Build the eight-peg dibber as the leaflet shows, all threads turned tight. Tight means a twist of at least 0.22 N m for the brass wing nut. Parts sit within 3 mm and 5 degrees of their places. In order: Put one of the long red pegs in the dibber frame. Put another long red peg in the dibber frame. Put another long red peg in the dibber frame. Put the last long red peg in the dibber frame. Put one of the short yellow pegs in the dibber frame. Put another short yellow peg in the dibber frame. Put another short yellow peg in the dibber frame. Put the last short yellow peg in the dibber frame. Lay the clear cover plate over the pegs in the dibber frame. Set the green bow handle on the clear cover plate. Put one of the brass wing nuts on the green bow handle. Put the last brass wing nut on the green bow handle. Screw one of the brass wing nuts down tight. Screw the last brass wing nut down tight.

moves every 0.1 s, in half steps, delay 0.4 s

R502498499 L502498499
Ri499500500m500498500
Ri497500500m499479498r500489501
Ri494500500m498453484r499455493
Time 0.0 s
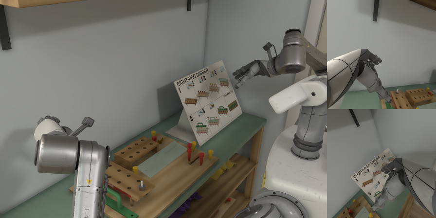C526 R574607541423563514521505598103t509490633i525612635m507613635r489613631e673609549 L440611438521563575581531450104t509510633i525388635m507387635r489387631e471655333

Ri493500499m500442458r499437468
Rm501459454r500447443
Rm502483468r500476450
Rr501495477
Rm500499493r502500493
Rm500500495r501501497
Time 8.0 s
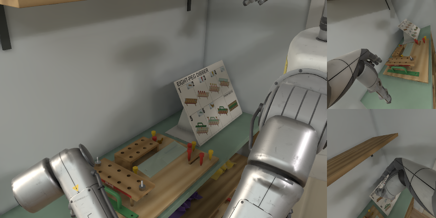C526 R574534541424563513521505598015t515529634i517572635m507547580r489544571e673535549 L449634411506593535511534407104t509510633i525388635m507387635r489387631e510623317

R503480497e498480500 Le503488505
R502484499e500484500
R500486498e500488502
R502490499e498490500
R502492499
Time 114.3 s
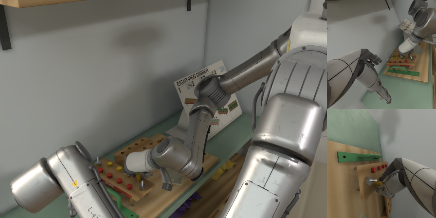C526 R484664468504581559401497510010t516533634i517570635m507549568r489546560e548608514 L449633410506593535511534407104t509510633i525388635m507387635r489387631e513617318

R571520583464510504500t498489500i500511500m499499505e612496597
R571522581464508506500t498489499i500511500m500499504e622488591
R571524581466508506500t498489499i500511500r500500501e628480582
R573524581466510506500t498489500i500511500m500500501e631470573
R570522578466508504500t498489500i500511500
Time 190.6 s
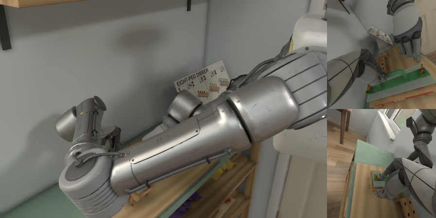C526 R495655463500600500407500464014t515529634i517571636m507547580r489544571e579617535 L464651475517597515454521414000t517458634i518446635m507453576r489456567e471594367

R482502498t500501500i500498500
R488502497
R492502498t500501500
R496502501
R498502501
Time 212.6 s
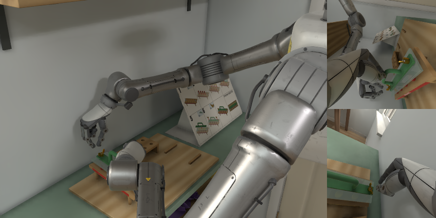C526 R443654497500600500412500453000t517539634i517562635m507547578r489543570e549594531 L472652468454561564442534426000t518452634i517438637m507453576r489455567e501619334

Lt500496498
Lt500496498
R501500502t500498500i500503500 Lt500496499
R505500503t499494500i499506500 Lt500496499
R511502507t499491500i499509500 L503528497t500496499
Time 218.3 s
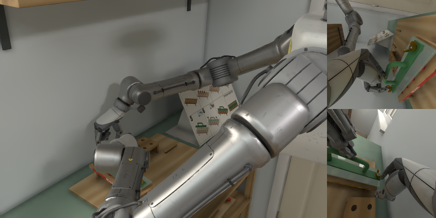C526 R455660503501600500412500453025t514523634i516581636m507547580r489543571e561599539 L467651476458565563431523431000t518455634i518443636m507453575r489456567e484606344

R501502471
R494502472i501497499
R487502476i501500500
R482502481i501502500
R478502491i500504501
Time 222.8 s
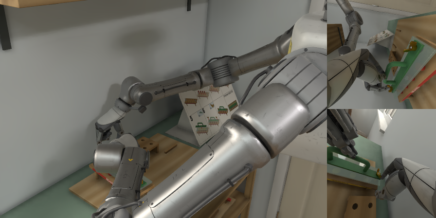C526 R454661503500600500412500453024t514523634i516579636m507547580r489543571e560599538 L467651476458565563431523431000t518455634i518443636m507453575r489456567e484607344

R512502495i501497500
R510502494i501498500
R508500494
R506500491i501498500
R504502491
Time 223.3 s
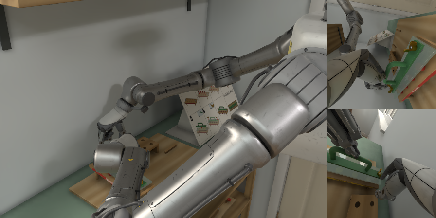C526 R457661503500600500412500453023t514523634i516577635m507547580r489543571e562600540 L467651476458565563431523431000t518455634i518443636m507453575r489456567e484607344

R505502489i501499500
R503502486
R501502486
R503500505i501500500
Ri501501500
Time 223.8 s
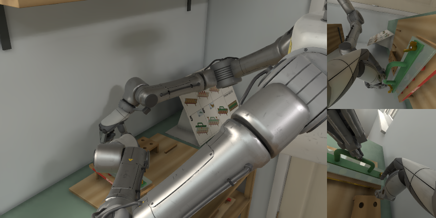C526 R458661501500600500412500453023t514523634i516577635m507547580r489543571e563601539 L467651476458565563431523431000t518455634i518443636m507453575r489456567e484607344

Ri500502500
R500502502500500500500
hold
Ri499502501
R502496500i499503501
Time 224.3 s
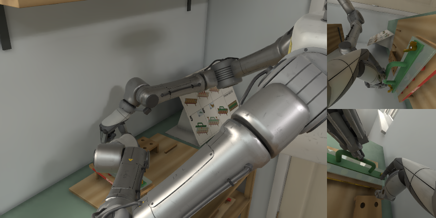C526 R459661500500600500412500453023t514523634i517577635m507547580r489543571e563601540 L467651476458565563431523431000t518455634i518443636m507453575r489456567e484607344

R502488500
R502482500
R500480502
R496480501t501504500i500494499
R489484502t501507500i500491499
R481488502t502510500i501488500
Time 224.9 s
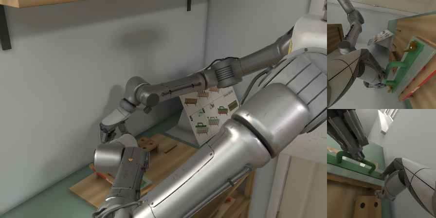C526 R459658500500600500412500453024t514523634i516580636m507547580r489543571e563600540 L467651476458565563431523431000t518455634i518443636m507453575r489456567e484607344

R473494500t502510500i501489500
R470496497t500503499i500497499
R471498499t500499500i500498500
R476500498t500501500i500498500
R484502500
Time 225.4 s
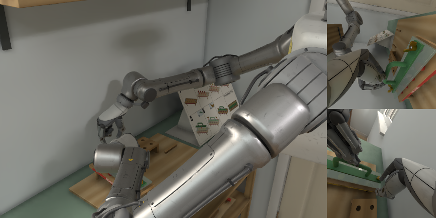C526 R455655500500600500412500453008t516533634i517568636m507547580r489543571e559598539 L467651476458565563431523431000t518455634i518443636m507453575r489456567e484607344

R489502502t501504500
R495504503t500503499i500496499m500500499
R497502503t500500501i499500500m500500499
R500502502t499500500i500499500m500499500
Rt500504499i500496499m500500499r500500499
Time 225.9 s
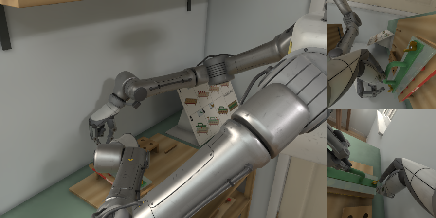C526 R449654499501600500412500453004t516535634i517564635m507547580r489543571e554597536 L467651476458565563431523431000t518455634i518443636m507453575r489456567e484607344

Rt500501500i500501500m500500501r500501500
Rr500500501
Rm500500501r500500501
hold
R499502506
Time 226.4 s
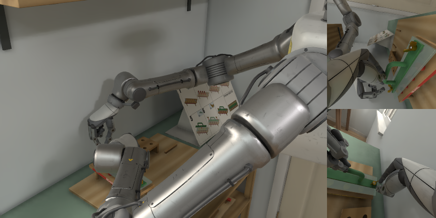C526 R449655499500600500412500453000t517538634i517561635m507547579r489544571e554597535 L467651476458565563431523431000t518455634i518443636m507453575r489456567e484607344

R498504508
hold
R500500502
hold
hold
R500502500498498500500
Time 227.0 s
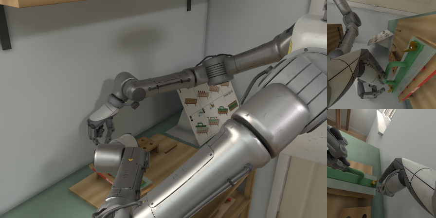C526 R448655500500600500412500453002t516537634i517563635m507547581r489544572e554597535 L467651476458565563431523431000t518455634i518443636m507453575r489456567e484607344

R500504500495494497500
R499506498489488493500
R495506495483484492500
R494508492480480491500
R496512493478480489500
R497514495481484491500
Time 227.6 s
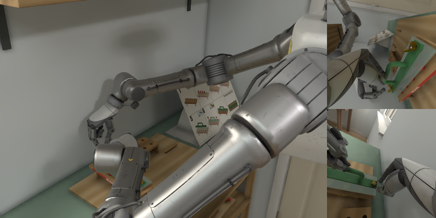C526 R448656499502600497413501450002t516537634i517563635m507547581r489544572e552595535 L467651476458565563431523431000t518455634i518443636m507453575r489456567e484607344

R499518496
R500518498
R501514502
R501510504503518497500
R501504504506546491500
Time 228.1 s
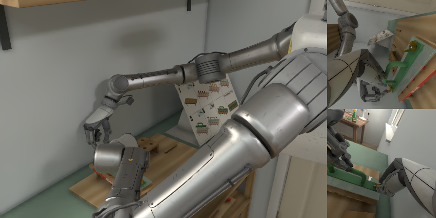C526 R447659496512598482422498437002t516537634i517563635m507547581r489544572e545593528 L467651476458565563431523431000t518455634i518443636m507453575r489456567e484607344

R501502502507564487500
R502500500507570487500
R502500500507570487500
R500502500509570488500
R500502500509570488500t500502499
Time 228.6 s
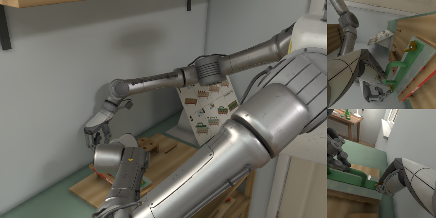C526 R447661496513598482410503456003t516537634i517564635m507547581r489544572e549596530 L467651476458565563431523431000t518455634i518443636m507453575r489456567e484607344

R502502500509570488500t501503499i499500500
R502500500509570488500t501504499i499500500e479514460
R500502500510572486500t501505499
R500502500510572486500t501506499i498499500
R502500500510572486500
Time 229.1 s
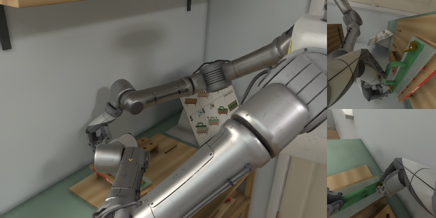C526 R447661496512598481403516519005t516534635i518564635m507547581r489544572e551603526 L467651476458565563431523431000t518455634i518443636m507453575r489456567e484607344

R500500500508572485500t501508498
R500502500508572483500e448482426
R502502499507554487500t502510497
R502500499504526493500t502511497
Rt502512497i498500500
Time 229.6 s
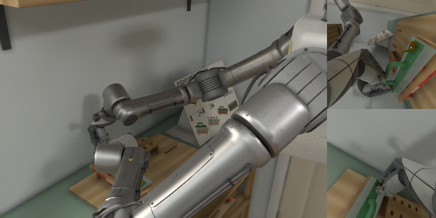C526 R447661496511598482437521574006t516533635i517564636m507547580r489544572e543604512 L467651476458565563431523431000t518455634i518443636m507453575r489456567e484607344

Rt502512497
Rt502513497
Rt503513497
Rt503514497
Rt503514496
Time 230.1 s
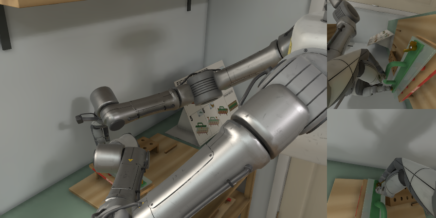C526 R448661496511598482462521590006t516533635i517564636m507547580r489544572e538602505 L467651476458565563431523431000t518455634i518443636m507453575r489456567e484607344

Rt503515496
R500502500499494498500t502513495i497501499
R498500500499480498500
R500496502498478500500i497501499
R499490504498484501500t502511496 Lt501492499i502513496m500500501
R499482504498488501500i498501500 L506528501t500494499i501510497r500500501
R499472504495486503500t502509497 L506522501t499502500i500502499m500500502r500501502
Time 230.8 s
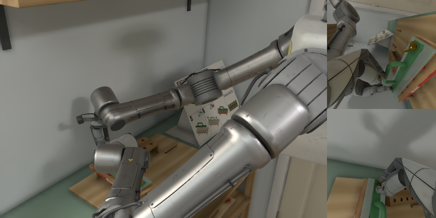C526 R448661495513598483455521587005t516535634i517566635m507547581r489544572e539602507 L467651476458565563431523431000t518455634i518443636m507453575r489456567e484607344

R501474504495486505500 L503510503t499509500i499490501m500500504r500501503
R503484505495490503500t499494502i500499500 L504494501t498511500i498489500r500501503
R505480505498494501500t498490503 L503474497t498511500i498486499r500500502
R508466502t498490503 L501452488t499504500i499492499
R525450508501498506500t499491502i500504500e516492535 L499442471497500497500t500498500i500502499
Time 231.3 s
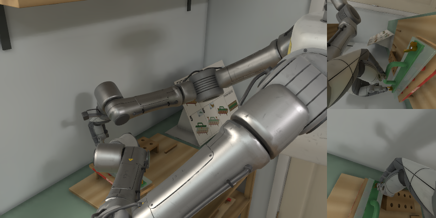C526 R447656496512598483442521579000t518545631i516567636m507547581r489544572e541602513 L467651476458566563431523431000t517457634i518443636m507453578r489457569e484607344

R547438519505496514500t499491501i500507500 L494440457490500491500t500499500i500502500
R567438530507492520500t498490500i499510500 L490442446483500484500t499503500i500498499
R581444538508490525500t498489500i499511500 L486446439477500476500t499508500i500492500
R589448540509490529500 L482448436474502473500t498510500i499490500
R592450538509490529500e602514572 L483450434474502473500t498511500i499489500e469380482
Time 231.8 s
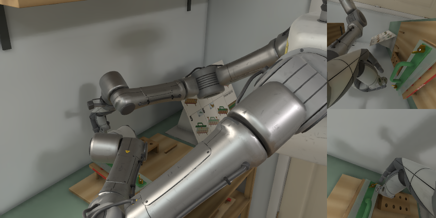C526 R451646498507598484438517577010t515532634i517570635m507547581r489544572e547602522 L465640470460570560433522430004t516464634i517434636m507453580r489457571e480598338

R592450538509490529500 L487456443477500478500t499508500i500492500e485418486
R590450536510490527500i500501500 L493466459481500483500t499505500i500495500
R575460530509490523500 L499480477488502489500
R554472523506492516500
R530486513504496509500 L500500500
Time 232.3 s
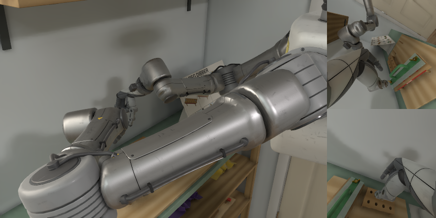C526 R473631509481598492430492571027t514521634i516581636m507547580r489544572e573607541 L462628453478587543437521425025t514478634i516421635m507453580r489457571e472568330

R511496505
L500500500
R502500500
hold
hold
